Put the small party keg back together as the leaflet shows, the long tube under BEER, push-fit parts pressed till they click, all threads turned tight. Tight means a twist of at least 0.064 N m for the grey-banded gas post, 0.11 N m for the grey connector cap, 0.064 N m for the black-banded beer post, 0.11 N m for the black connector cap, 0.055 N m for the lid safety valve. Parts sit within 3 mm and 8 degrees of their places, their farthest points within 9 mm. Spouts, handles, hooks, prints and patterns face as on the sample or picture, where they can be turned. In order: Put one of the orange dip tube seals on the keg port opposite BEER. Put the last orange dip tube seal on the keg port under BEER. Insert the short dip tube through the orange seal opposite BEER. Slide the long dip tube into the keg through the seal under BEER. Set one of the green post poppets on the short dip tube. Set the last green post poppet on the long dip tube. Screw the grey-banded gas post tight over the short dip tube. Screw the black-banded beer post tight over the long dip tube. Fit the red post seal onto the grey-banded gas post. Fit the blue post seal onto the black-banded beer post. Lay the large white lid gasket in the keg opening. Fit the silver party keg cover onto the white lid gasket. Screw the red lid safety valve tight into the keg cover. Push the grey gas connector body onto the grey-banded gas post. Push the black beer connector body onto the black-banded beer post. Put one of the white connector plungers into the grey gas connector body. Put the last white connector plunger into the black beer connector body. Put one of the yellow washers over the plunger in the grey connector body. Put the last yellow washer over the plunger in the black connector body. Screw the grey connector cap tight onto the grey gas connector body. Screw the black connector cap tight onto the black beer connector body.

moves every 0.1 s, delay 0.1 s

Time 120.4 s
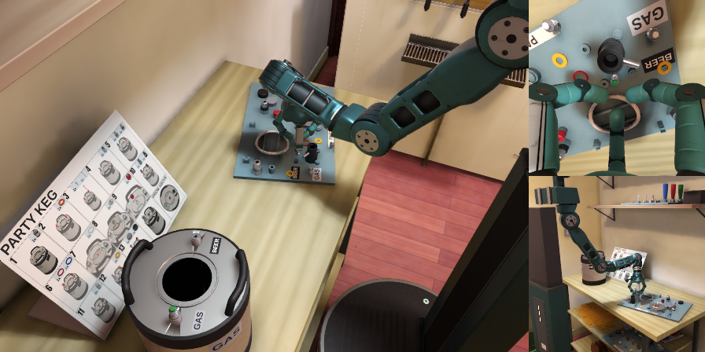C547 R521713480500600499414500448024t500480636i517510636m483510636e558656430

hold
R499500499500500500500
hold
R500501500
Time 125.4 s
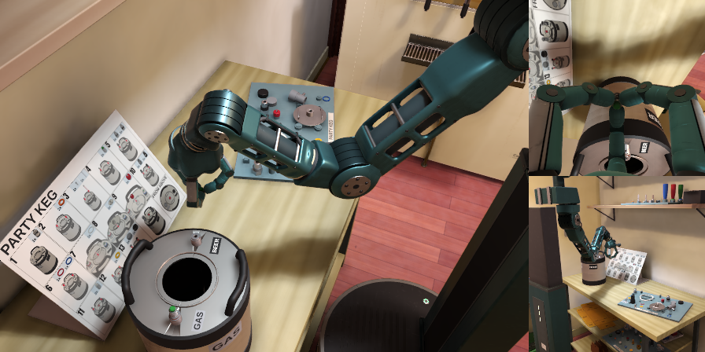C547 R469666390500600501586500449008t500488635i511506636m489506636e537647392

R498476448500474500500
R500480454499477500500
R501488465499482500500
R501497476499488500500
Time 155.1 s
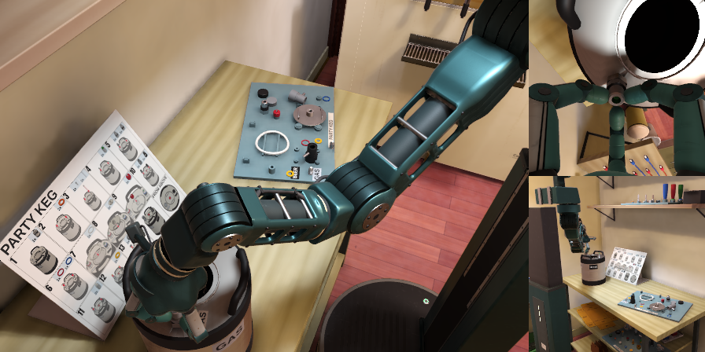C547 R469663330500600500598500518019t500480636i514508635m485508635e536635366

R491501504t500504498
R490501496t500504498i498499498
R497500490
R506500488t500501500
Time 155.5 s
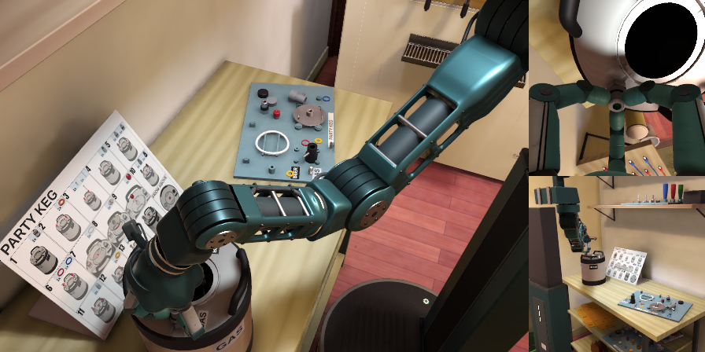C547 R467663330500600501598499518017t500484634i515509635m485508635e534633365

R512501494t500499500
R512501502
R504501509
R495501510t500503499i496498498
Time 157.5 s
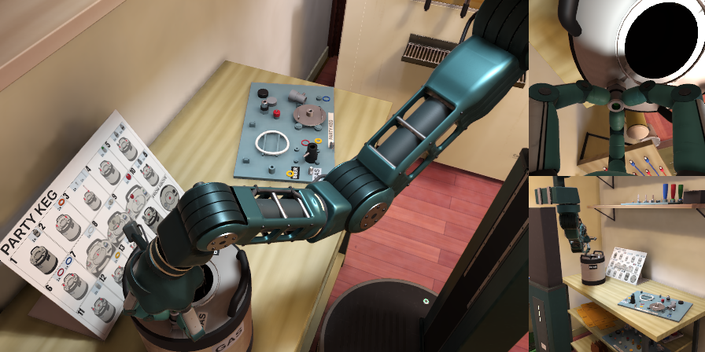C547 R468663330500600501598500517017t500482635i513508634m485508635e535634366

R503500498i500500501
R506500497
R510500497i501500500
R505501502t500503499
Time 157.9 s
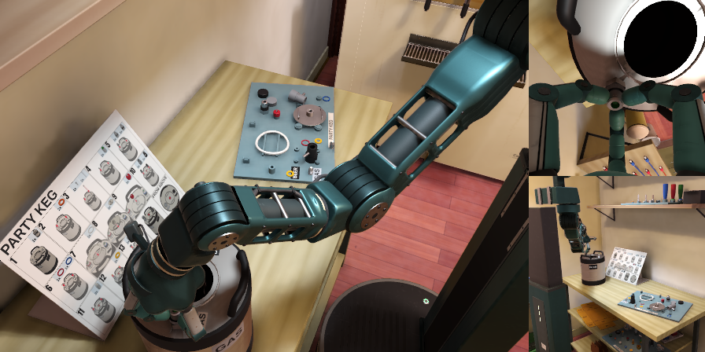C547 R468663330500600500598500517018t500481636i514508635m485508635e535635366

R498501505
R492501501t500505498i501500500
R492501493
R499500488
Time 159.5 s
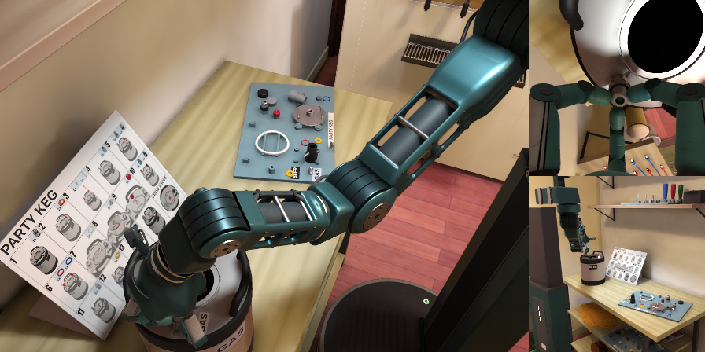C547 R470663328500600500598500517020t500481636i516509636m485508635e536635365

R494502512t500503498i498499499
R489501507t500504498
R489500498t500504498i500500501
R498500489
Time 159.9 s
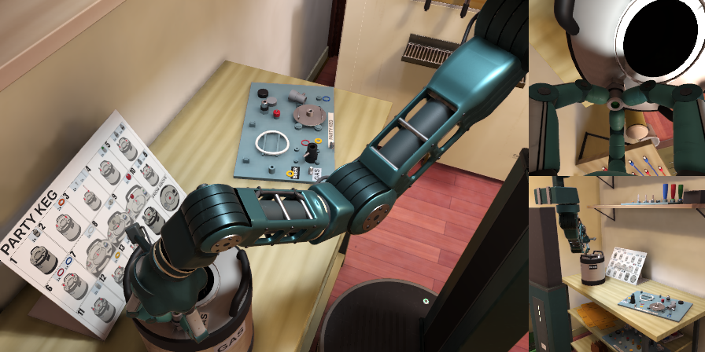C547 R467663330500600501598500518017t500483635i514508635m485509635e534633365

R507500487t500500501i499500500
R513501495
R512501504t500499500i495497497
R502501510i495497497
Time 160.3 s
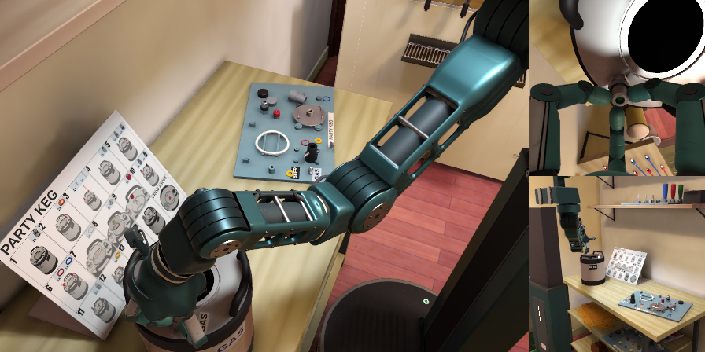C547 R470663328500600500598500517020t500482636i517510636m485508635e536635365

R494502512i498499498
R489501507t500504498i499500500
R489500498
R498500489
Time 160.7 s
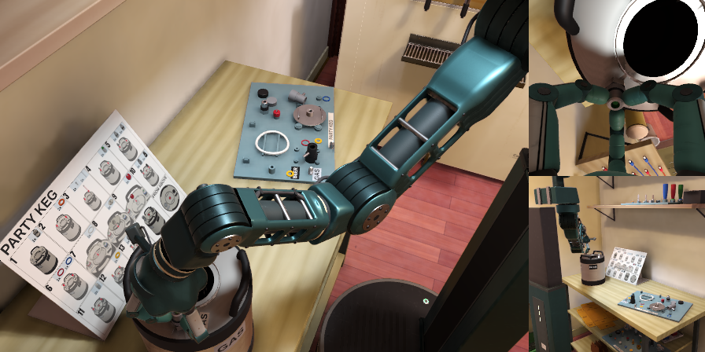C547 R467663330500600501598500518018t500483635i515508635m485508635e534633365

R507500488
R512501495t500499500
R512501504t500499501
R503501509i495497497
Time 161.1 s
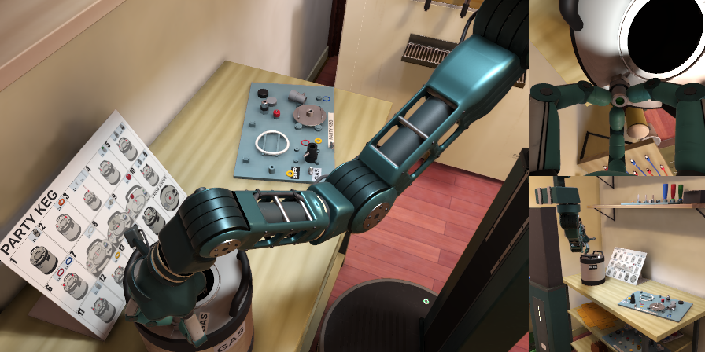C547 R469663328500600500598500517020t500482635i517510636m485508635e536635365

R495502511
R489501505t500504498i499500499
R490500496t500503499
R498500488
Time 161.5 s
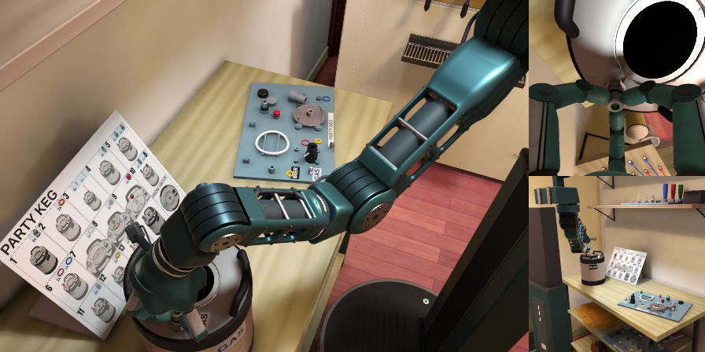C547 R467663330500600501598499518018t500483635i514508635m485509636e534633365

R507500487t500500501i499499500
R512501495t500499500
R512501503i494497498
R503501505
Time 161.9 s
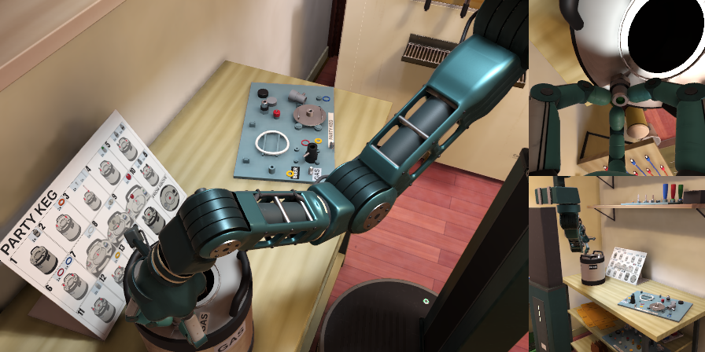C547 R470663328500600500598500517020t500482635i517510636m485508635e536635365

R496502504i496498498
R495501503t500503499
Rt500503499
Rt500504499
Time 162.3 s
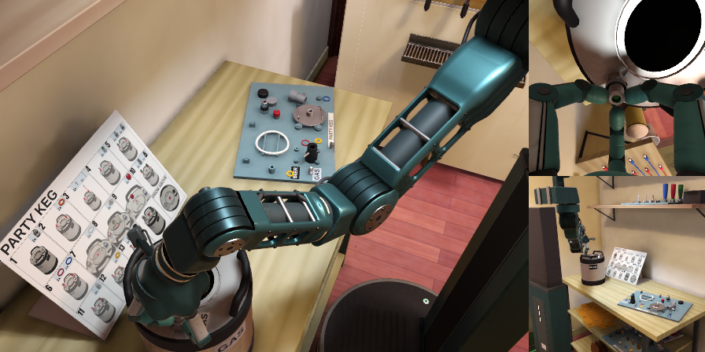C547 R470663328500600500598500518019t500481636i515509636m485508635e535634365

Ri496498497
hold
R497501503t500504498i495497497
Rt500501500i498499499m501499501
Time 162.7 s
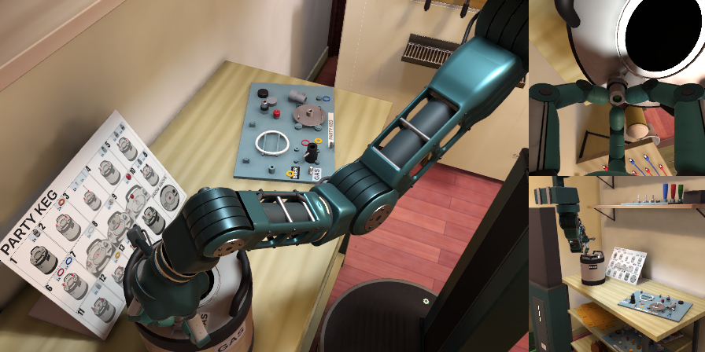C547 R469663328500600500598500518019t500482636i516509636m485508635e535634365

R497501503500501500500t500500501i499500500m503498501
R498501503i500500501
R499501502500502500500t500499500m504498500
R500501502500506500500m504498500
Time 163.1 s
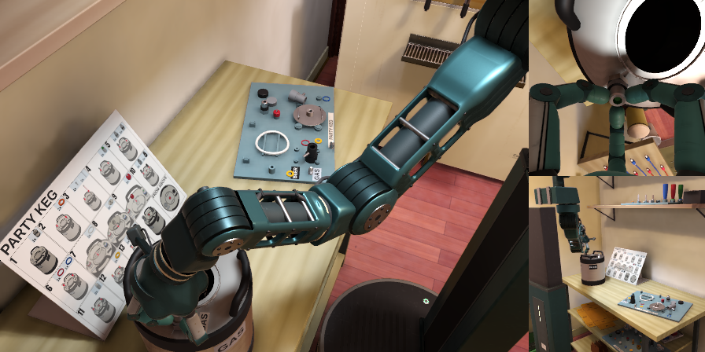C547 R469663329500600500599500516017t500482636i517510637m488507636e535634365

R500501501500526500500m504498500
R500500500500544500500m504498500
R501499499500536500500t500502500i498499499m501499499
Rt500505498i494497496m504498496
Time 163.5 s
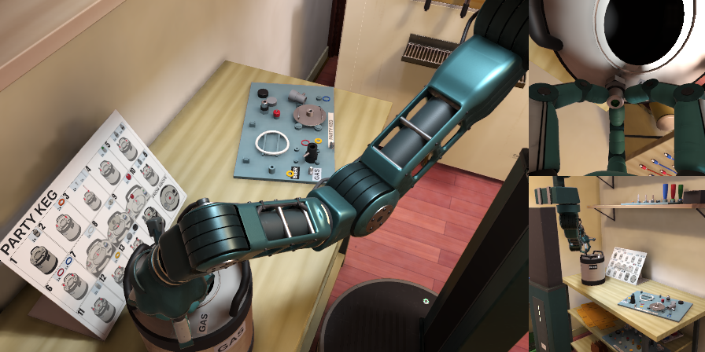C547 R469663329500600500596500473016t500480637i516509637m492505637e535630361

Rt500508496i491495494m506496494
R501500501t500508495m507496494
R501500501501501500500t500509494i491494494m508495494
R501500501501505500500t500511492i488493491m510494491
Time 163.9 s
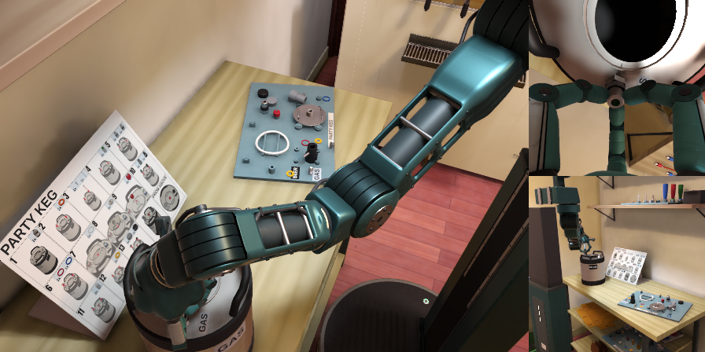C547 R469663329500600500595500470013t500481637i514508635m493504635e535629360

R501500501500510500500t500512492m511493491
R502500501500521500500
R502500501500528500500i488492491m511493491
R502500501500521500500
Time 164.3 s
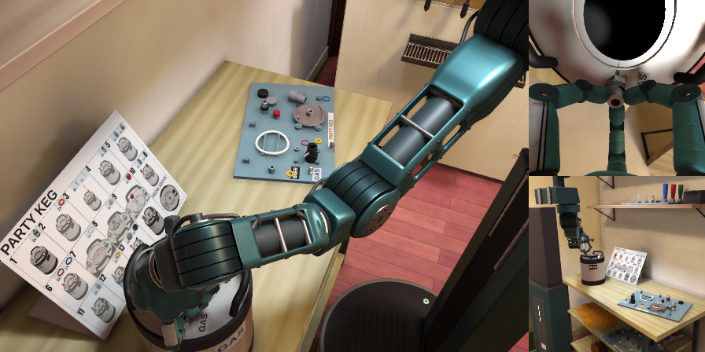C547 R468663328500600501585501447013t500481637i514508636m493504635e533625358

R503500501500509500500
hold
R503500502
hold
R502500502500501499500
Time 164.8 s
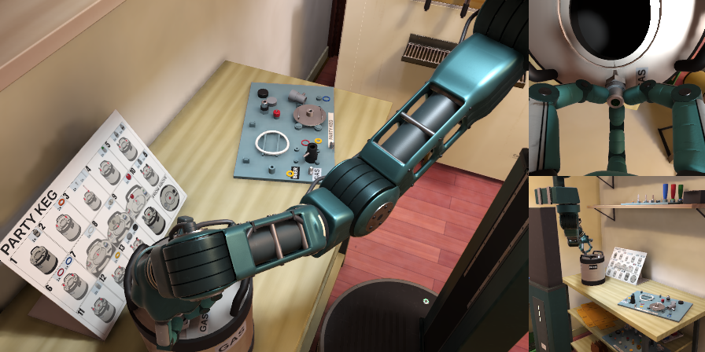C547 R468663328499600501580501440013t500481637i514508636m493504635e533624357

R502500502500505499500t500512491i488492491m510493491
R502500502500511500500
R503500502500521500500i488492491m510493492
R503500502500528500500i488492491m510493492
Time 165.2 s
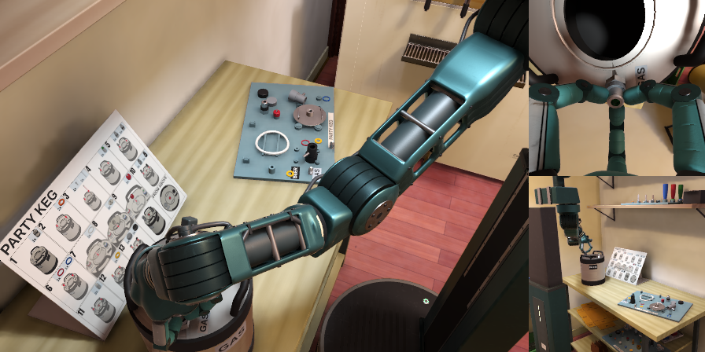C547 R468663328499600501569501428013t500481637i514508636m493504635e532620356

R503499502500521500500i489492491m510493492
R502499502500509499500i489492491m510493492
Ri489491491m510493492
Ri489491491m510493492
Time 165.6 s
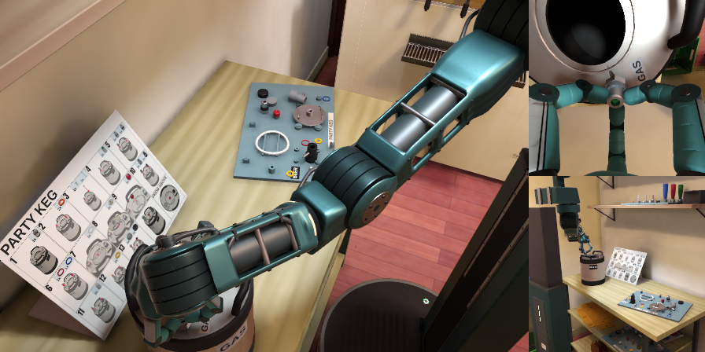C547 R468663329500600501555501416013t500481637i514508636m493504635e530615354

Rt500510493i491493493m507494494
Rt500503498i497498498m503498498
R502500501500499500500t500499500i501500500m499500500
R502500501499498500500t500498500i501501500m499501500
R502500501499493500500t500498500i502501500m498501500
R502500501500474499500t500498500i503501500m498501500
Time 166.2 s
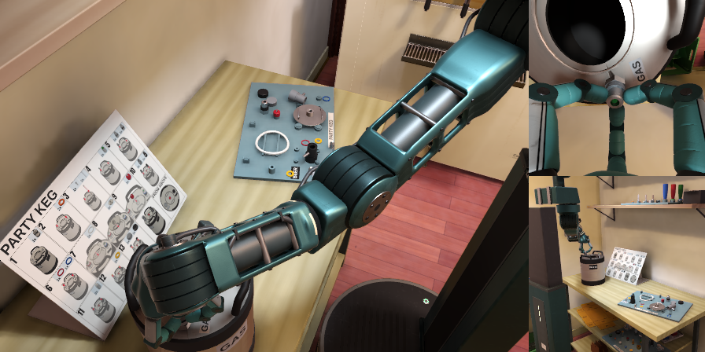C547 R469663329500600500558500418016t500479637i515509636m491505636e530616355

R501500500500454499500t500496500i503502500m497502499
R501500500500442500500t500498500i501501500
R500500501499439500500t500501500m496503500
R500500501500439500500m494504501
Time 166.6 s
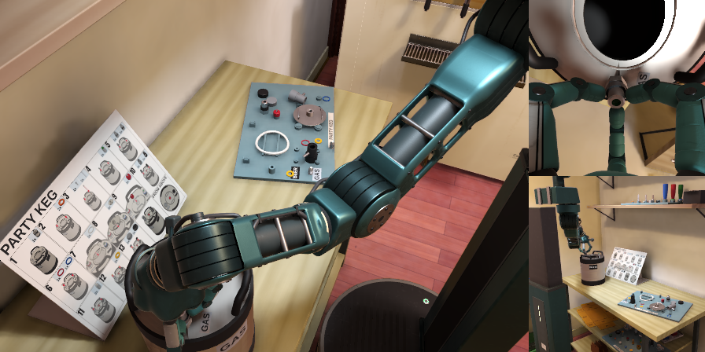C547 R469663329501600500597500478022t500477637i517510636m487507635e535631361

R499500501500443500500i501500501
R499500501500463500500
R499500501499485500500
hold
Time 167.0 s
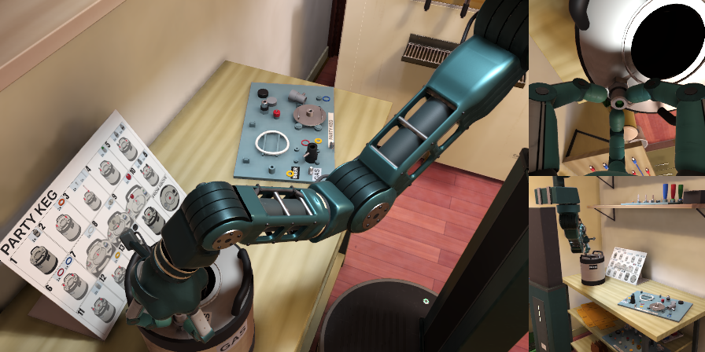C547 R469663329500600501595500531026t500479637i518511637m482510636e535635367

R499500500500500500500
hold
Rt500504500m502499500
R500500500t500506500m504498501
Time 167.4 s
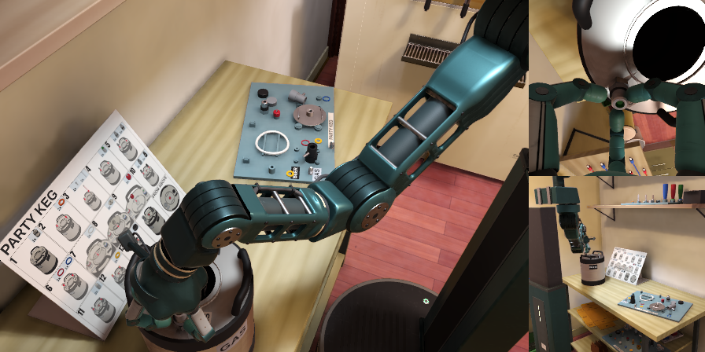C547 R469663329500600501595500532025t500479637i518511637m483510636e535635367

R500500500500501500500
R500500500500502500500t500504500m504497500
R500500500500506500500t500504500m505497500
R500500500500525500500t500504500m505497500
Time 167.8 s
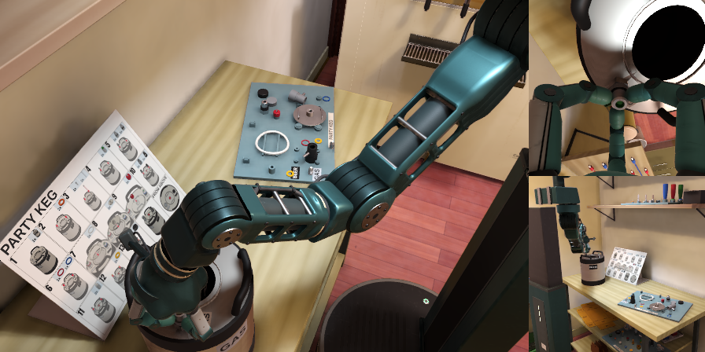C547 R469663329500600501596500528017t500486637i518511637m488507637e535635366

R501500500500546500500t500499500m505497500
R501501499500557500500t500501499m501499499
R501501500501559500500t500504496i495497497m504498496
R501500501501560500500t500508495i492495495m506496494
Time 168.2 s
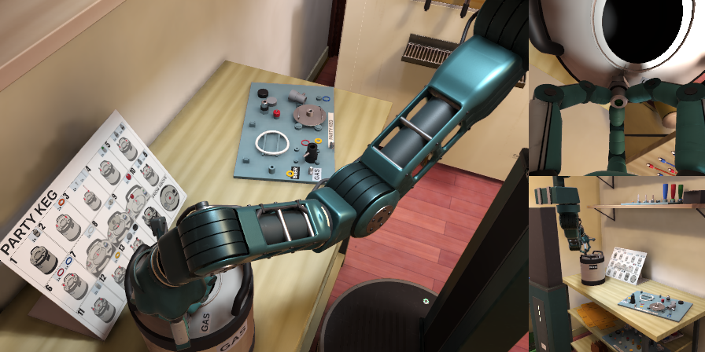C547 R468663329500600500591500458014t500485637i518510636m491505636e534628359

R502500500501556500500t500510494i491495494m508495494
R503499500501537501500i492495495m507496495
R503499500500515500500t500509495
Rt500509494
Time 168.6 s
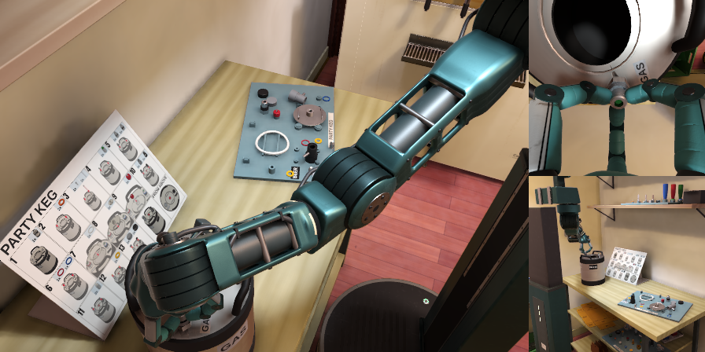C547 R468663329499600501556501417013t500485637i517510636m492505636e530616355

hold
R503500500500500499500t500511493i491494494m508494494
R503500499500504499500t500513491i488492491m510493491
R503500499500509500500i488492491m511493491
